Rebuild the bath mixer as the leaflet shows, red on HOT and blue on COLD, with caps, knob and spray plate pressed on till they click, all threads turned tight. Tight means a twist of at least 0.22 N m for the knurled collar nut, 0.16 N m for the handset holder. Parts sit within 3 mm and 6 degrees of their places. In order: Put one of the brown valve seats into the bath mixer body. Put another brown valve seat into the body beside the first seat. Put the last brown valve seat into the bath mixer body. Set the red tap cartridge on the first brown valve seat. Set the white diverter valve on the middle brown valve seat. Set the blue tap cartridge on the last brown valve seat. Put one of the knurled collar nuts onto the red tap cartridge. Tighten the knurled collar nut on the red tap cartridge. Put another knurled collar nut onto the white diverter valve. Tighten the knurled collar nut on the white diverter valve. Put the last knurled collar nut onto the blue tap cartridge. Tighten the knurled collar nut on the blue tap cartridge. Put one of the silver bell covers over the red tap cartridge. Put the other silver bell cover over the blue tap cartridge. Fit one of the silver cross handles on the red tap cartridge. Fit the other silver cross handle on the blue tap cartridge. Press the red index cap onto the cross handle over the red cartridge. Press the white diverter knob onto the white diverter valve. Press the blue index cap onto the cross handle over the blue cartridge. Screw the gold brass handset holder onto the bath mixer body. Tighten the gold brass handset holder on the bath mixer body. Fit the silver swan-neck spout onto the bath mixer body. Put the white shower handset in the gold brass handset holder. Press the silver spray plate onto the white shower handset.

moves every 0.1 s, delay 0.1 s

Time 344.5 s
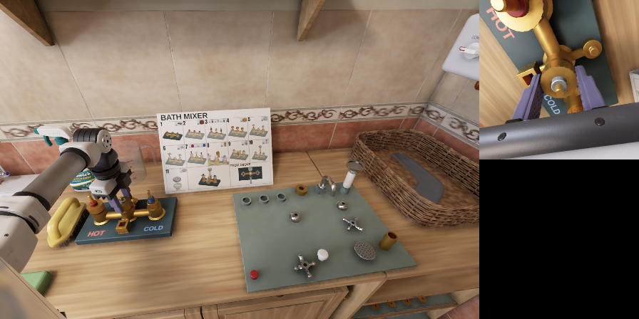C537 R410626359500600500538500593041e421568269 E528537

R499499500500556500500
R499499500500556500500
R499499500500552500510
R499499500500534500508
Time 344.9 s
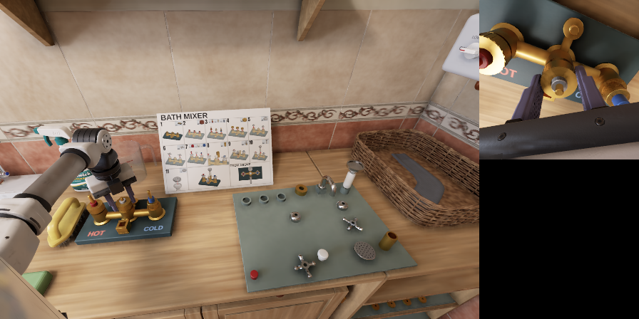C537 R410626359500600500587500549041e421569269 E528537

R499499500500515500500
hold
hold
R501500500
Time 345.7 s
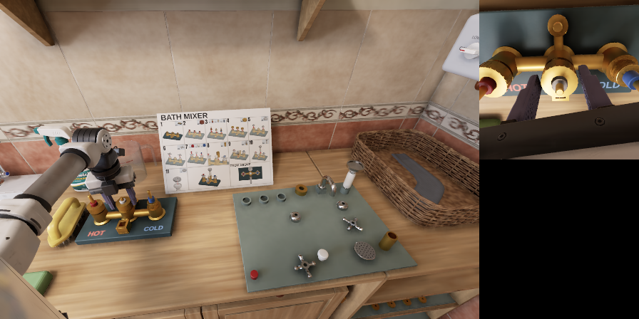C537 R410626359500600500596500529049e421569269 E528537

R500500500500454500500
R500500500500441500500
R500500500500440500500
R500500500500440500500
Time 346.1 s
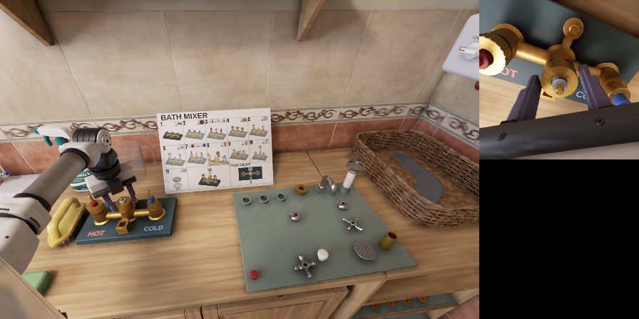C537 R410626359500600500563500578049e421568269 E528537

R500500500500440500500
R500500500500440500500
R500500500500440500500
R500500500500440501500
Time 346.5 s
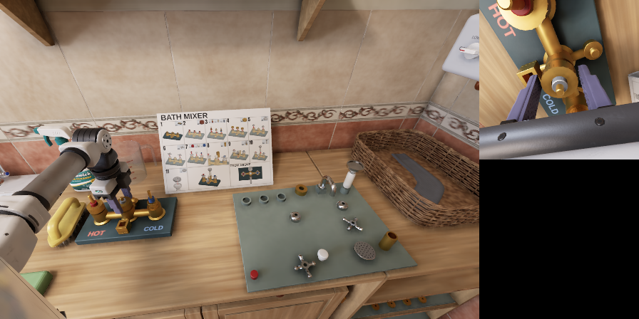C537 R410626359500600500485500599049e422566269 E528537

R500500500500440500500
R500500500501441500500
R500500500501441500500
R500500500500440500500
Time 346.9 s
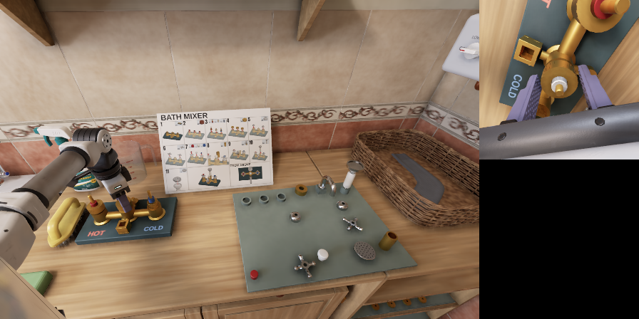C537 R410626359500600500417500556049e422564269 E528537

R500500500500440500500
R500500500500440500500
R500499500500440500500
R500500500500440500500
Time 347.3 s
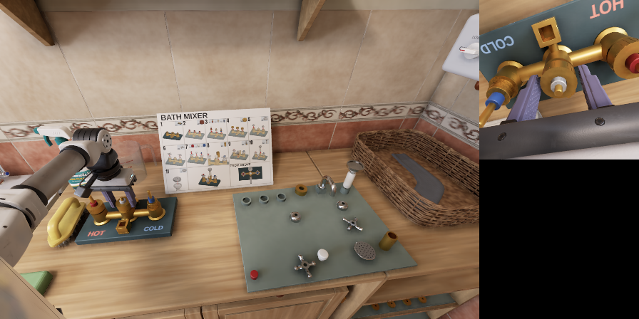C537 R410626359500600500403500477049e423561270 E528537

R500500500500440500500
R500500500500441500500e501496500
R500499500501441500500
R500500500500440501500
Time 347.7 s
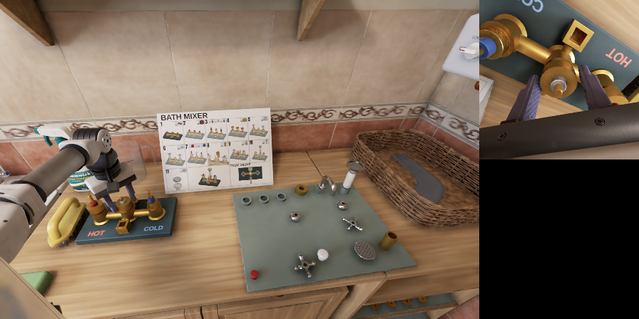C537 R410626359501600500450500413049e423559270 E528537

R499500500500440500500
R500500500500440500500
R499500500500440500500
R500500500500440500500
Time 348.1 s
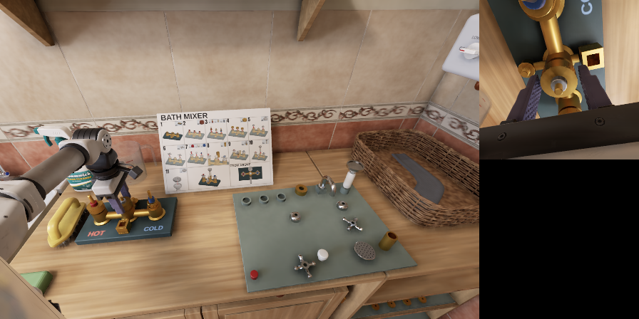C537 R410626359500600500531500405049e425555270 E528537

R500500500500440500500
R501499500500440500500
R501500500500444500460
R500500500500464500460
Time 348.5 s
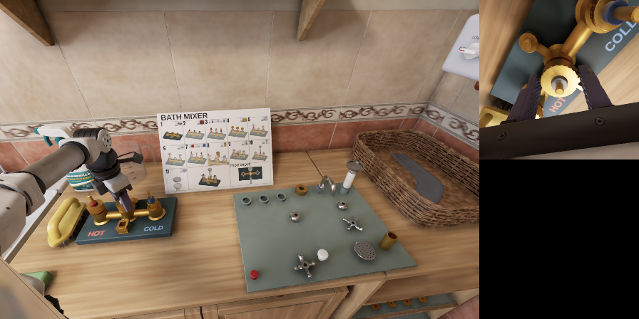C537 R410626359500600500594500466049e426551271 E528537

R500500500500489500460
R500499500500521500500
R500500500500544500500
R499500500500557500490
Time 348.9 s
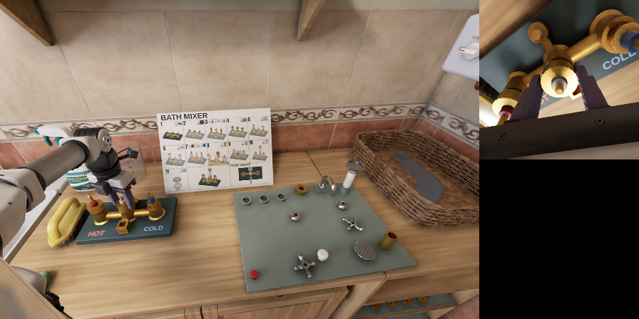C537 R410626359500600500587500452041e426552271 E528537

R499500500500560500490
R499500500500560500490
R499500500500560500500
R499500500500560500500
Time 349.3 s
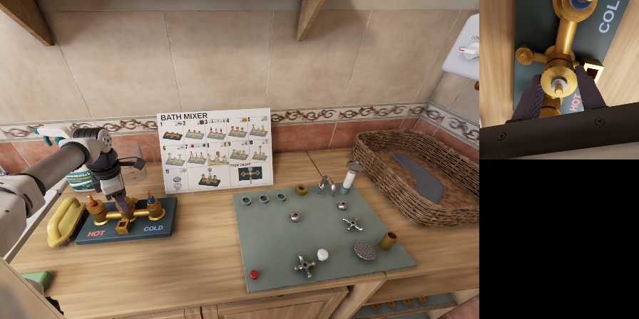C537 R410626359500600500524500403041e424555270 E528537

R499500500500560500500
R499500500500560500500
R499500500500560500500
R499500500500560500500
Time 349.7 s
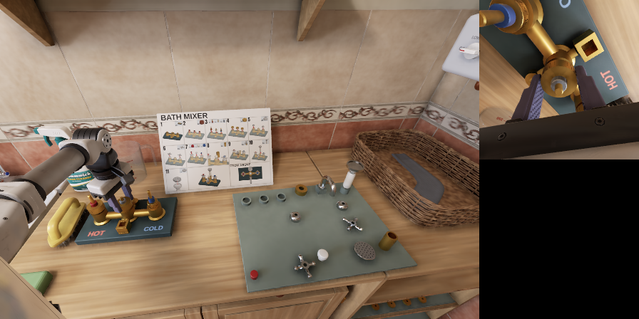C537 R410626359500600500453500412041e423559270 E528537

R499500500500560501500
R499500500500560501500
R499500500500560500500
R499500500500560500500
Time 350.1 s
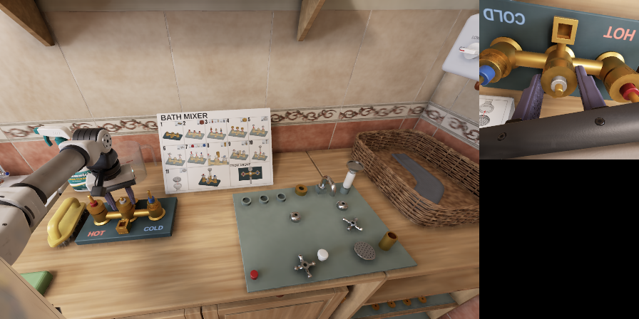C537 R410626359500600500403500474041e423562269 E528537

R499500500500560500500
R500500500500560500500
R500500500500560500500
R500500500500560500500
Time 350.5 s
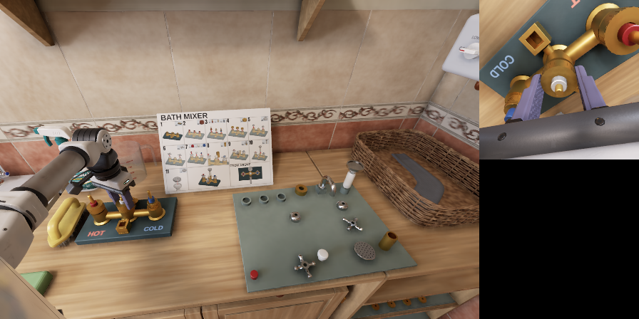C537 R410626359500600500416500554041e422564269 E528537

R499500500500560501500
R499500500500560501500
R499500500500560500500
R500500500500560500500
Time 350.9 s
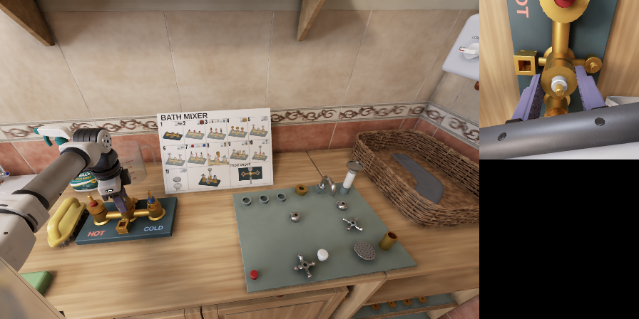C537 R410626359500600500482500598041e422566269 E528537

R500500500500560500500
R500500500500560501500
R500500500500560500500
R500500500499560500500
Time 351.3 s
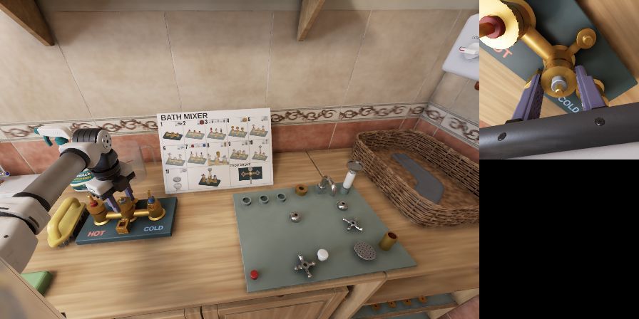C537 R410626359500600501560500580041e421568269 E528537

R500500500499556500510
R500500500500537500508
R500499500500516501500
hold
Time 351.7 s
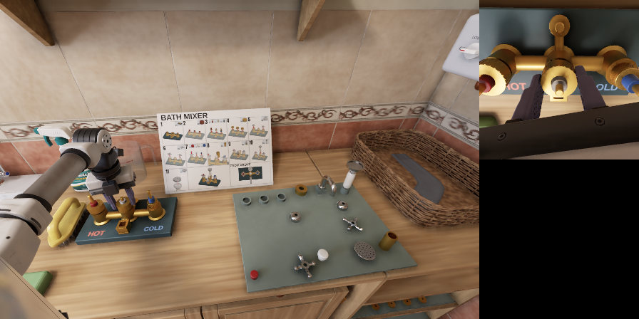C537 R410626359500600500596500528041e421569269 E528537

R500499500500500500500
R500500500
hold
hold
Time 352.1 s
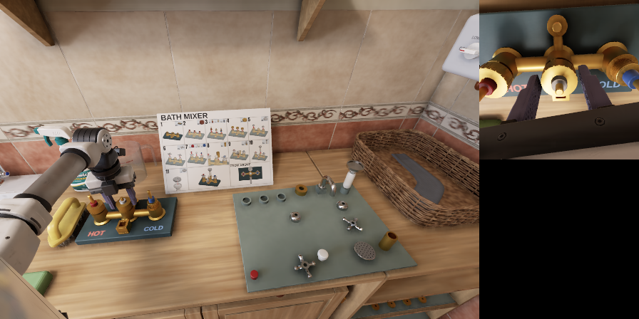C537 R410626359500600500596500528049e421569269 E528537

hold
R500500500500477500500
R500500500500454500500
R500500500500441500500
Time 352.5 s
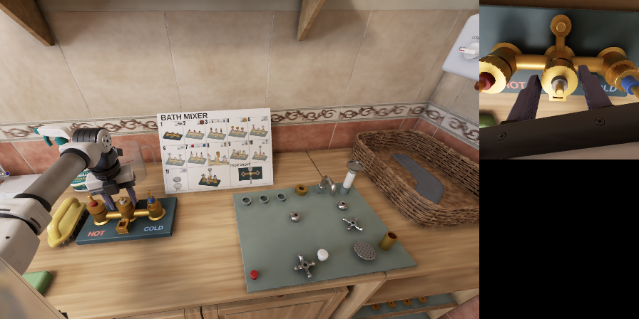C537 R410626359500600500584500554049e421568269 E528537

R500500500500440500500
R500500500500440500500e500500499
R500500500500440500500
R500500500500440500500
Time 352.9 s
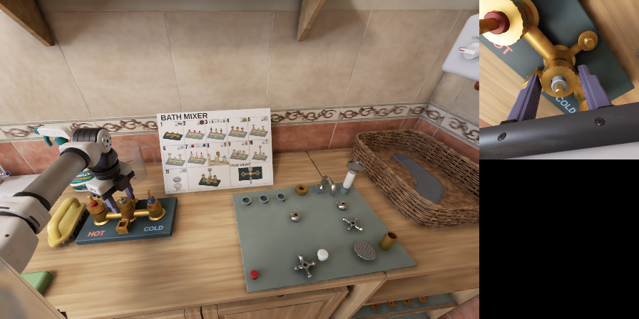C537 R410626359500600500507500600049e422568269 E528537

R500500500500440500500
R500500500500440500500
R500500500500440500500
R500500500501440501500
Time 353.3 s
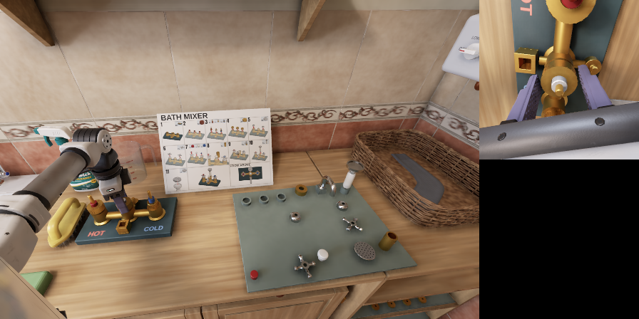C537 R410626359500600500439501579049e422566269 E528537

R500500500501440500500
R500500499500440500500
R500500500500440500500
R500500500500440500500
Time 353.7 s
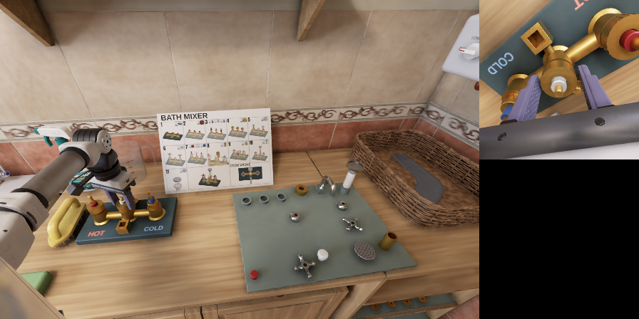C537 R410626359500600500400500498049e422564269 E528537

R500500500501440500500
R500500500500440500500
R500499500500440500500
R500500500500440500500
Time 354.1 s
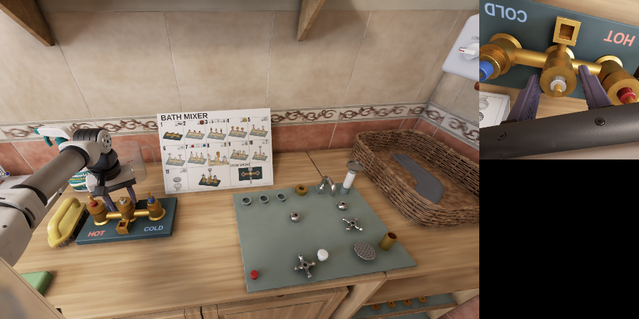C537 R410626359500600500426500432049e423561270 E528537

R500500500500440500500
R500500500500440500500
R500499500501440500500
R500500500500440500500
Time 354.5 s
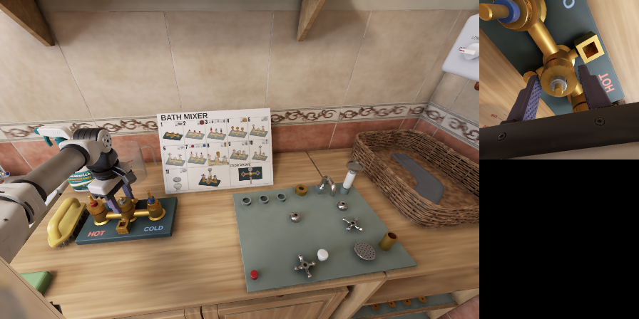C537 R410626359500600500500500400049e424558270 E528537

R500500500500440500500
R500500501500440500500
R500500500500440500500
R500499500500440500500
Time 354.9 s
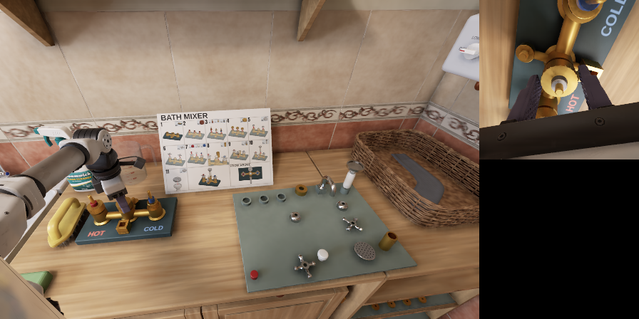C537 R410626359500600500580500440049e425554271 E528537

R500500500500444500460
R500500500500464500460
R500500500500489500460
R500500499500521500500
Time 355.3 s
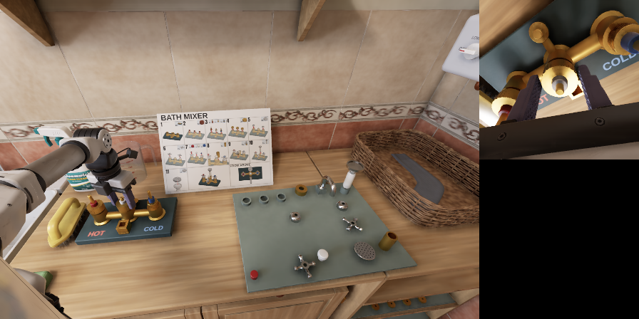C537 R410626359500600500597500475049e426551271 E528537

R500500499500544500500
R500500500500557500500
R500500501500560500490
R500500501500560500490
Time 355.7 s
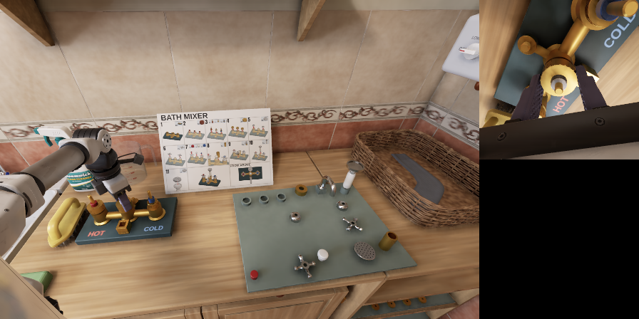C537 R410626359500600500552500415042e425554270 E528537

R500500500500560500490
R500500500500560500500
R500500500500560500500
R500500500500560500500
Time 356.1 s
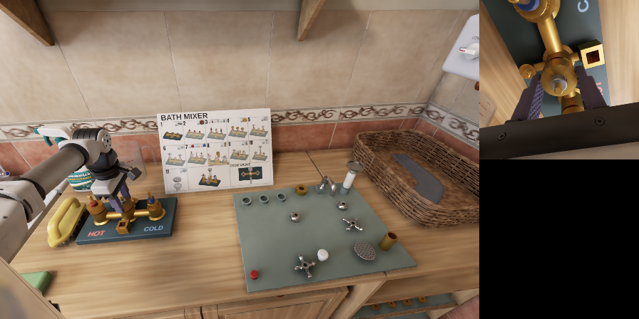C537 R410626359500600500483500402042e424558270 E528537

R500500500500560500500
R500500499500560500500
R500500499500560500500
R500500499500560500500
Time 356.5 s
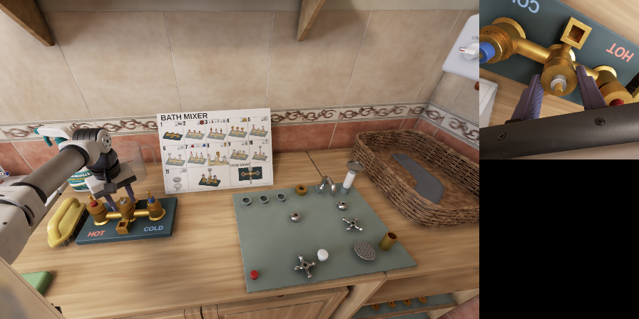C537 R410626359500600500416500446042e423561269 E528537

R500500499500560500500
R500500499500560501500
R500500499500560501500
R500500499499560501500
